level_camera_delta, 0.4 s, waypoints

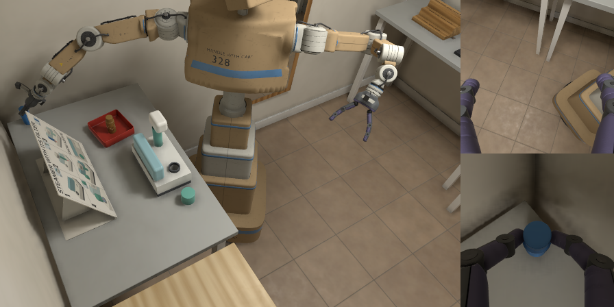R -802 1238 1233, -66 74 10, 15 0 99, 25, tips 0 -21 146, 0 20 146. L 533 1050 1039, -46 73 -50, -79 -9 60, 126, tips 0 75 146, 0 -74 147. Base. Camera 1320, 6 76 64, 100 -7 0

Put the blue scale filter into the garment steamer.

R503473500500500500484t500525488i500464481 L500500500500500500500 B500500500
